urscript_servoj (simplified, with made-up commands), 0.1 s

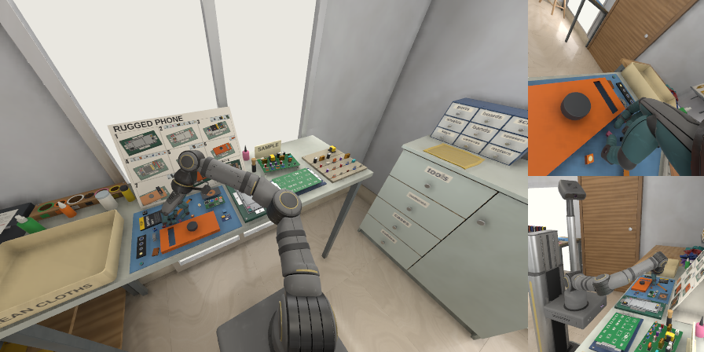R joints 28 79 106 75 -53 86 -53, 474 208 859, 0 0 -100, -28 96 0, 6, tips 15 26 90, 15 52 91, 5 36 61. Torso joints 368. Base. Camera 16 120 1352, 69 -35 -63, -46 -89 0
servoj([0.4945, 1.3839, 1.8489, 1.3135, -0.9239, 1.5079, -0.9220])
rq_move(236)
set_thumb([0.015, 0.026, 0.090])
set_index([0.015, 0.052, 0.091])
set_middle([0.005, 0.036, 0.061])
set_torso([0.368])
set_base([0.000, 0.000, 0.0000])

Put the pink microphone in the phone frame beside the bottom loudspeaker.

servoj([0.4975, 1.3909, 1.8401, 1.3188, -0.9271, 1.5035, -0.9289])
rq_move(241)
set_thumb([0.014, 0.027, 0.089])
set_index([0.015, 0.051, 0.090])
set_middle([0.005, 0.036, 0.059])
set_base([0.000, 0.000, 0.0002])
